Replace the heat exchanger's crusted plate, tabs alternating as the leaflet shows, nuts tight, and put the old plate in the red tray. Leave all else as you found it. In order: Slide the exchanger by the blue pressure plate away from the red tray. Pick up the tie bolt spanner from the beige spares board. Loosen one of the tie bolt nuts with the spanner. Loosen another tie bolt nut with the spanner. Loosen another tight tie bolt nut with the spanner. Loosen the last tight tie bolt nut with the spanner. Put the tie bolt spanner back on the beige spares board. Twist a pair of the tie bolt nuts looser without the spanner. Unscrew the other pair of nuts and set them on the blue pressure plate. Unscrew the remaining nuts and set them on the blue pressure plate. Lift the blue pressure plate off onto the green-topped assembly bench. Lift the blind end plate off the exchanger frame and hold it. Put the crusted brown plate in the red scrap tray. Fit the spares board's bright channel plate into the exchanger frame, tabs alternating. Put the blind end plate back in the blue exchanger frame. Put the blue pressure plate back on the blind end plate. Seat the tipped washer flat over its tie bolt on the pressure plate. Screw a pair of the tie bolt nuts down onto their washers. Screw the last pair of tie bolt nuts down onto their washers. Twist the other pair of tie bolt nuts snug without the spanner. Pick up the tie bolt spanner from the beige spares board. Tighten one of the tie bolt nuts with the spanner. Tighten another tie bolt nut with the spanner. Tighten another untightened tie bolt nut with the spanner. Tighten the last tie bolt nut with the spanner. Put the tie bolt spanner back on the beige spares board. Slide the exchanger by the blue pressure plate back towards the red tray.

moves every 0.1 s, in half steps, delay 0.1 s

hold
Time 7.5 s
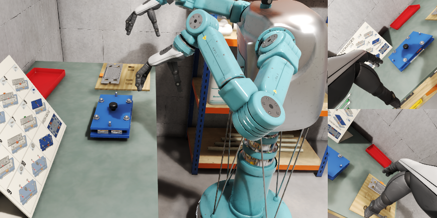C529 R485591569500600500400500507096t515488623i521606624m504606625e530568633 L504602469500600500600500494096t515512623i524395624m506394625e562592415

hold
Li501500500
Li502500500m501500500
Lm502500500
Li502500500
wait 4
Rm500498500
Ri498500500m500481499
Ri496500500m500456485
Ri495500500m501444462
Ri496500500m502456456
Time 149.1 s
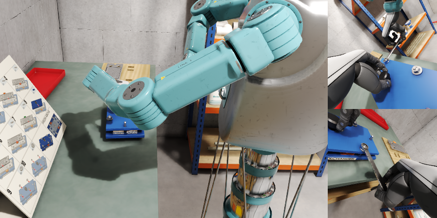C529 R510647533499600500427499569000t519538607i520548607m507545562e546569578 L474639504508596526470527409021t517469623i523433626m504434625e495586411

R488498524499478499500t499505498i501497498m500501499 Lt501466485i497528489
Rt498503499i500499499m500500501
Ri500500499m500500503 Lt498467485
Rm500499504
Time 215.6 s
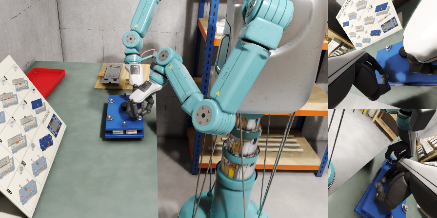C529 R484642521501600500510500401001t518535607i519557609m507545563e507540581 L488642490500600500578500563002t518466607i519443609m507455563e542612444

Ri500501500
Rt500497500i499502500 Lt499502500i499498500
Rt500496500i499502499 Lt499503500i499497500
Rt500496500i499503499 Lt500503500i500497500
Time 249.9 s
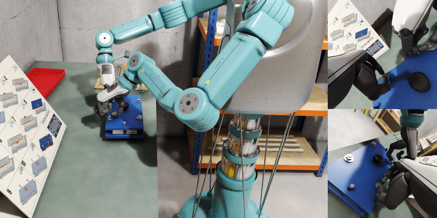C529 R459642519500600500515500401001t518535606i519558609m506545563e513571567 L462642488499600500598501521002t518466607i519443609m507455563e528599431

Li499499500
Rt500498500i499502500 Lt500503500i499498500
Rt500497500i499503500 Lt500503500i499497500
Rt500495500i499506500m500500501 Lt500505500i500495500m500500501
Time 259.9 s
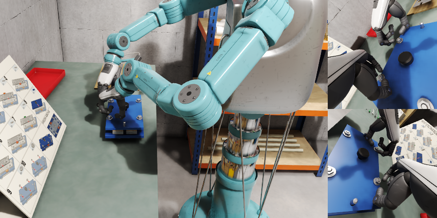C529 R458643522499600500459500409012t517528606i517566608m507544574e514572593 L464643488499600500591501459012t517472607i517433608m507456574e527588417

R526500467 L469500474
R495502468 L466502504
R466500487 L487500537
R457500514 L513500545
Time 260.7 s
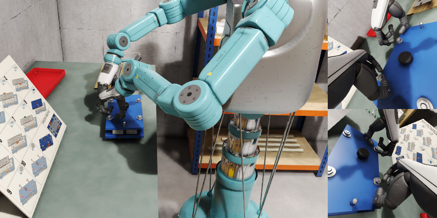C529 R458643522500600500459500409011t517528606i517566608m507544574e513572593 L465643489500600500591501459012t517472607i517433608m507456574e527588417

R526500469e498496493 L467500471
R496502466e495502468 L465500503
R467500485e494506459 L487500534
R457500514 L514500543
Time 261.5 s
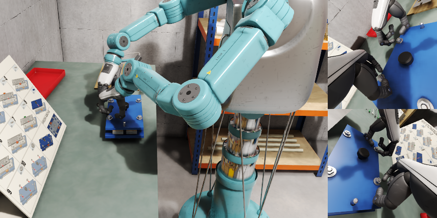C529 R458643522499600500459500409012t517528606i517566608m507544574e514572593 L464643488499600500591500459012t517472607i517433608m507456574e527587417

R526500467 L470500477
R495502468 L466502504
R466500487 L486500536
R457500514 L513500542
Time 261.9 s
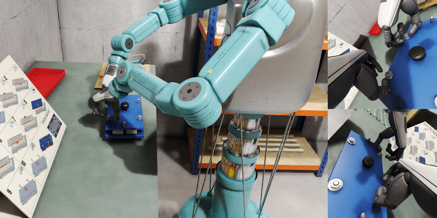C529 R459643516500600500459500409012t519527607i517566608m507544574e513572589 L459643487500600500591500459012t517473607i517434608m507456574e525587418

R474498533 L532498524
R497500535t495502499e502494532 L531502496
R532502513e501490540 L512502467
R545498487 L489498456
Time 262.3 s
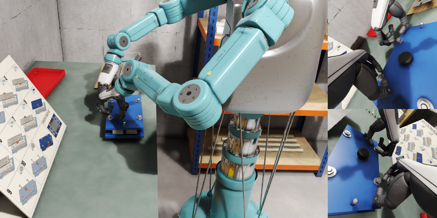C529 R458643522500600500459500409012t517528607i517566608m507544574e513572593 L464643488499600500591500459012t517472607i517433608m507456574e527588417

R526500469 L469500474
R493502466 L466502504
R464500486 L486500536
R457500514 L513500542
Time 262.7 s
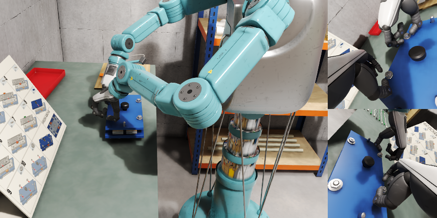C529 R459643516501600500459500409013t519527607i517566608m507544574e513572589 L459643487500600500591500459012t517473607i517434608m507456574e525588419

R473500535 L532498524
R498502537t496503499 L532502498
R532502513 L512502467e513484468
R545498487 L489498456
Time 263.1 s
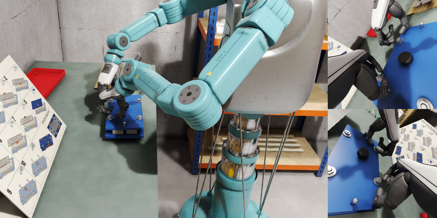C529 R458643522499600500459500409012t517528607i517566608m507544574e514572593 L464643488499600500591501459012t517472607i517433608m507456574e527588417

R526500467 L469500474
R495502468 L466502504
R466500487 L486500536
R459500511 L510500542
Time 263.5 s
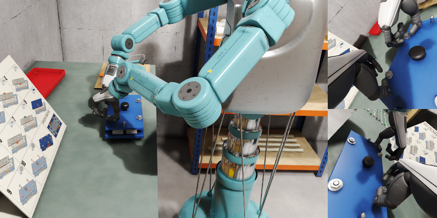C529 R459643517500600500459500409012t519527607i517566608m507544574e513573589 L459643487500600500591500459013t517473607i517434608m507456574e524587418

R481498518e499494499 L518500519
R509498511 L511502488t501498499
R516500507 L505500480
hold
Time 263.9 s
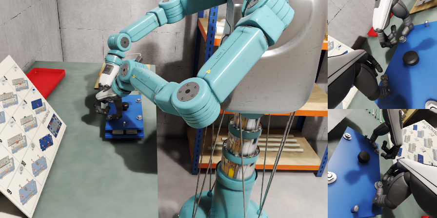C529 R458643519500600500459500409011t517528607i517565608m507544574e513572591 L462643488500600500591500459011t517472606i517434608m507456574e526587418

R501500501
hold
hold
R496500507 L507500504
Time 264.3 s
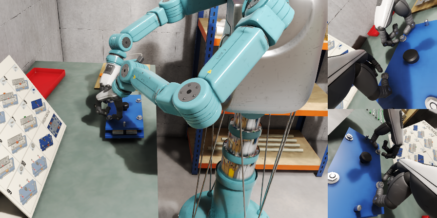C529 R458643519500600500459500409011t517528607i517565608m507544574e513572591 L462643488500600500591500459011t517471606i517434608m507456574e526587417

R488500522 L520500511
R502500518 L517500499
R530500498 L496500472
R532500475 L476500467
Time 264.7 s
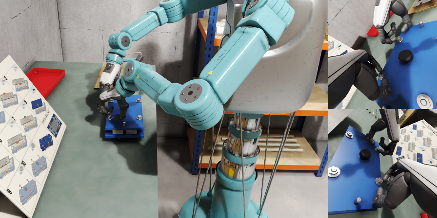C529 R459642522499600500459500409012t517528607i517568609m507544574e514571594 L464643487499600500591500459011t517471606i517433608m507456574e527587416

R514502461 L466500487
R481500474 L475498523
R456500500 L497500544
R464500524 L524500536
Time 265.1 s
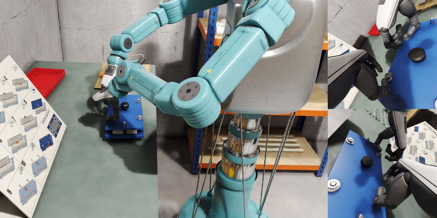C529 R458643517501600500459500409013t521526607i517566608m507544574e513572588 L460643488500600500591500459013t516473607i517434608m507456574e525587419

R481500540 L536500514
R516504526e503492541 L522504480
R544500500 L500500456
R539498476 L478498462
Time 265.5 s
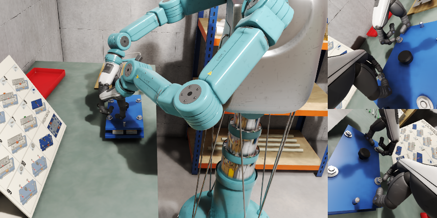C529 R459642521499600500459500409012t517528607i517567608m507544574e513571594 L464642487499600500591501459012t517471606i517433608m507456574e527588416

R513502463 L464500488
R478500474 L474500522
R456500500 L500500544e481508529
R465500525 L524500536
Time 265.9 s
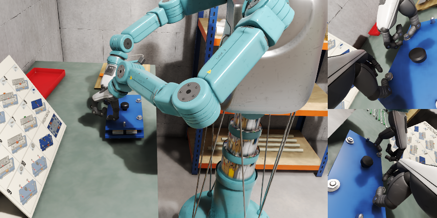C529 R458643517500600500459501409014t519526607i517566608m507544574e513572588 L460643488500600499591500460012t514473606i517434608m507456574e524587419

R487498537 L537500519t504499500
R518502528t499502499 L523504481
R542500499 L500500456
R537500475 L478500462
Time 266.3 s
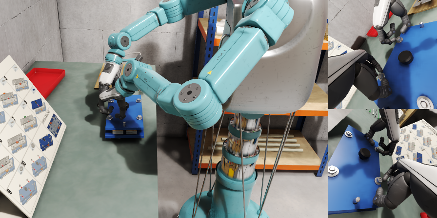C529 R459642521499600500459500409012t517529606i517568608m507544574e514572594 L464643487499600500591501459012t518472606i517433608m507456574e527587416

R513502463 L463500484
R479500475t500499500 L475498523
R456500500 L500500544
R464500524e498498487 L524500536
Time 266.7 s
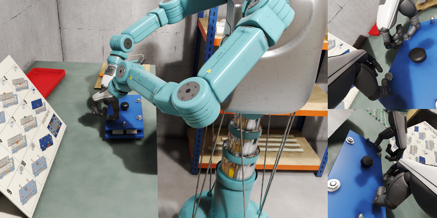C529 R458643517501600500459500409013t522527607i517566608m507544574e513572588 L460643488500600499591500459013t515473607i517434608m507456574e524587419

R481500540t495502500 L537500516
R514502529t496502499 L522502480
R544500500t499501500 L500502456
R537498475 L476498464
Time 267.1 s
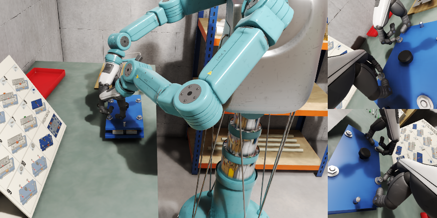C529 R459642522499600500459500409012t517528606i517568609m507544574e513571594 L464642487499600500591501459012t518472606i517433608m507456574e527587416

R514502461t501500500 L464500488
R479500475 L475500523
R456500500 L500502544
R465500525 L524500536e496508513
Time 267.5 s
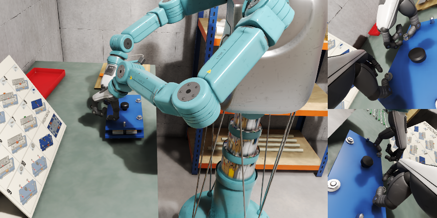C529 R458643517500600500459500409013t520526607i517566608m507544574e513572588 L460643488500600499591500459013t515473607i517434608m507456574e525588419

R487498537 L537498516
R518502528t498502499 L522500480
R542500499t499501500e501488534 L502502458
R537500475 L478500462
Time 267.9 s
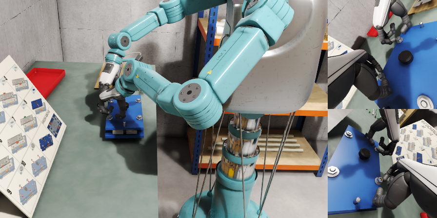C529 R459642522499600500459499409012t517528606i517568609m507544574e514571594 L464642487499600500591501459012t518472606i517433608m507456574e527587416

R513502463 L463502484
R479500475 L475500521
R455500501 L500500544
R465500525 L524500536
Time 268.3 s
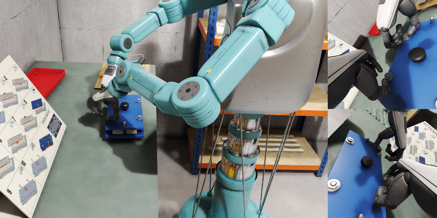C529 R458643517500600500459501409013t520527607i517566608m507544574e513572588 L460643488500600499591500459013t515473607i517434608m507456574e524587419

R486498536 L537500519
R519502526t499501499 L523502481
R542500499 L500500456
R537498475 L478498462
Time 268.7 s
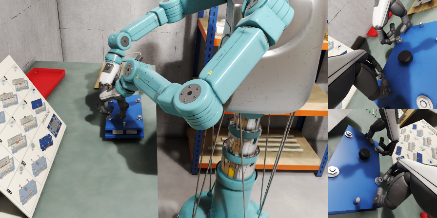C529 R459642521499600500459500409012t517528606i517568609m507544574e514572594 L464643487499600500591501459012t518472606i517433608m507456574e527587416

R513500463e492494476 L463500484
R479500475 L475500521
R455500501 L500500544
R465500525 L524500536
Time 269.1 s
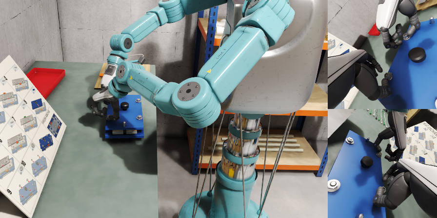C529 R458643517501600500459501409012t520527606i517566608m507544574e513572588 L460643488500600499591500459013t516473607i517434608m507456574e525588419

R484498537 L536500517e508502491
R516502526 L522502480
R542500499 L500500456
R537498475 L478498462
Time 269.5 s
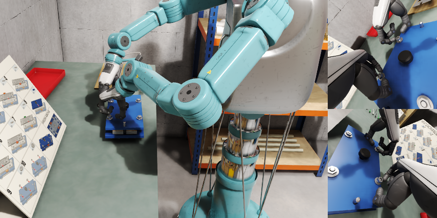C529 R459642521499600500459500409012t517528606i517568608m507544574e513571594 L464642487499600500591501459012t518472606i517433608m507456574e527587416

R513502463 L463500484
R479500475 L475500521
R458500501 L500500544
R469500518 L517502532
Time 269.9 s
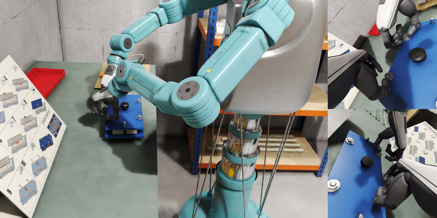C529 R458643517500600500459501409012t520527607i517566608m507544574e513572588 L460643488500600499591500459013t515473607i517434608m507456574e524587419

R496500516e499492513 L514500505
R516502507 L506502481
R513498501 L504500484
hold
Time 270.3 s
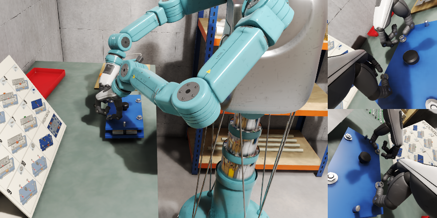C529 R458642519500600500459500409011t517528606i517565608m507544574e513571591 L462643488500600500591500459011t518472606i517434608m507456574e526587417

R501502501
hold
R500500503 L504500501
R492498514 L516498509
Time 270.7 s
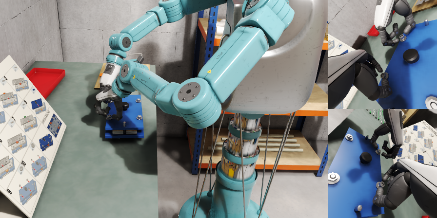C529 R459642519500600500459500409011t517528606i517565608m507544574e513571591 L462643488500600500591500459011t518472606i517434608m507456574e526587417

R491498522 L522498509
R514498508 L508500486
R535500486 L485500464
R526502467 L467500471
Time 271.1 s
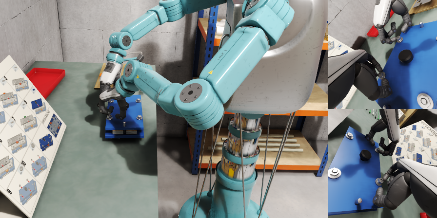C529 R460642521500600500459500409012t517528606i517568608m507544574e513570594 L463642486500600500591500459012t518472606i517433608m507456574e527587415

R497502465 L468500502
R467500485 L487500534
R459500511 L511500544
R482498519 L531498526
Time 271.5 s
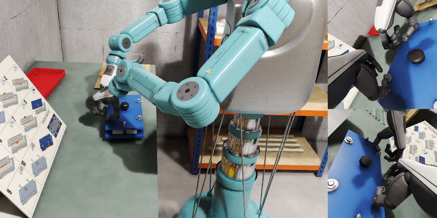C529 R457642518500600500459500409012t519527607i517565608m507544574e513572588 L461642490500600500591500459013t517473607i517434608m507456574e524588419

R509498511 L531500496
R517500505 L512500464
L489500456
L468502473e490482493
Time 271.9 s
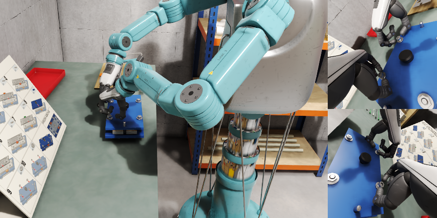C529 R459642519500600500459500409011t517528606i517565608m507544574e513571591 L463642486499600500591500459012t518472606i517433608m507456574e527587416

L466502504e478492515
L487500534e480508528
L514498543
L533498529
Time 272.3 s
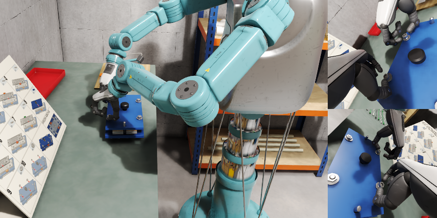C529 R459642519500600500459500409011t517528606i517565608m507544574e513571591 L461643489500600500591500459013t516473607i517434608m507456574e524587419

L534498499
L513500466
L486500454
L467502471
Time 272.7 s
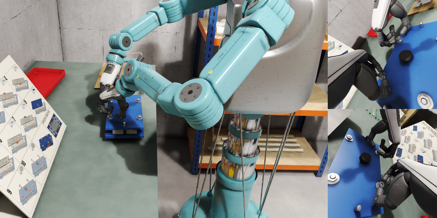C529 R459642519500600500459500409011t517528606i517565608m507544574e513571591 L463642486499600500591501459012t518472606i517433608m507456574e527586415

R500502500 L466502504
L488498536
L513500545
L533500529
